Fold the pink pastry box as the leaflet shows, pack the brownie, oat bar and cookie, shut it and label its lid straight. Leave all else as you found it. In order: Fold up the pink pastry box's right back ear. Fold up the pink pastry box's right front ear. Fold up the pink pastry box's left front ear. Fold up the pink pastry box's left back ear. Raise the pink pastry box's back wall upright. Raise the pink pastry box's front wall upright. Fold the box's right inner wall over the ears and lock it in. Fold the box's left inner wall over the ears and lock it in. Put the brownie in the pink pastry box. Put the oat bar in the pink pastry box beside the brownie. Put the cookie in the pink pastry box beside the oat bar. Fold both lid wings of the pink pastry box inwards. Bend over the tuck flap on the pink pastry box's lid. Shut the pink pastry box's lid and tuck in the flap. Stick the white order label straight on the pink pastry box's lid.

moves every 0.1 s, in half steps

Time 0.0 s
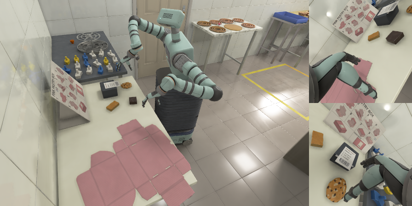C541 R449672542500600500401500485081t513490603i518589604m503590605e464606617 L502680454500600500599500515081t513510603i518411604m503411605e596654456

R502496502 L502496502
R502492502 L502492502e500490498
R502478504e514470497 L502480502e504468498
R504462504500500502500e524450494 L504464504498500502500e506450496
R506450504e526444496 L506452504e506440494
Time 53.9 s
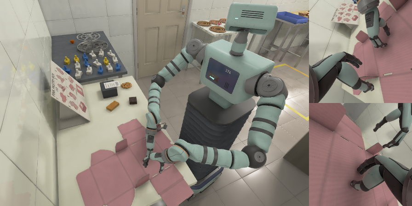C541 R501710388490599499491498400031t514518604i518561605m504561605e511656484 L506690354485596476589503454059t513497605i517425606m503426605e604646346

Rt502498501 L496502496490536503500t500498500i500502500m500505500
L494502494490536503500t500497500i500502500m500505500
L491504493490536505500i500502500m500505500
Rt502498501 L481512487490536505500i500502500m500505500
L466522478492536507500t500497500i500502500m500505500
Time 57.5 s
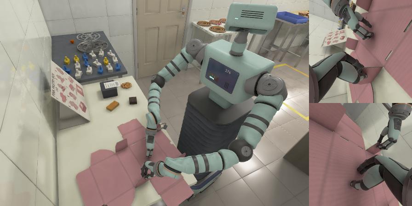C541 R501710388490600500490499401030t513518605i518561605m504561605e511656483 L497698348463589473558499419000t513468604i518459604m505458605e595646352

L521498513480500529500
Rt497498500 L521498517478500530500
L521500517480500529500m500513492
L521502517480500527500
L523504518485500519500
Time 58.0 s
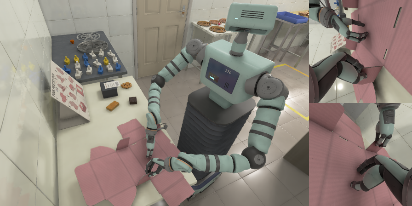C541 R501710388490600500490499400031t513516604i518559605m504561605e511656484 L501697351441569457559500419000t513468604i518459604m504458605e611656351

Rt498500500 L523504518493500511500
Rt498501500i500499500 L523506516504500496500
L523508516513500481500
Rt498502500i500500501 L523514516518502473500
L521518515520500469500
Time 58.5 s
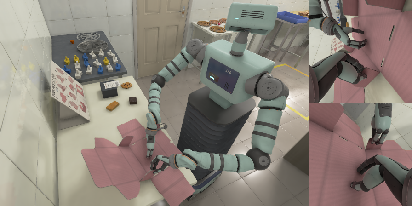C541 R501710388490600500490499400031t512516604i518559605m504561605e511656483 L507698355445574461558500419000t511469604i518459604m503459604e615656350

Rt498503500i500500501 L519522513522500466500t507471485i498515492m501512494
Rt499503500i500501501 L517526511524500466500
Rt499503500 L515530509522500468500
Rt499503500 L512532505520500471500
Ri500501500 L508530503520500471500
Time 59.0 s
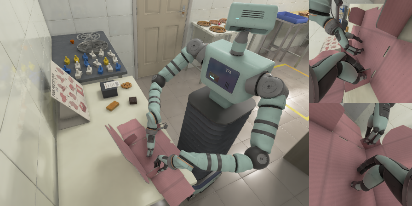C541 R502710389490599499490498400030t512517604i518560605m504561605e512656484 L513703359467592477558500418000t510469604i517459604m504459604e610652348

L504528502518500473500
Rt500503500 L500526498516498475500
L500522496515498479500
Ri501500501 L500516496509500485500
L498512496
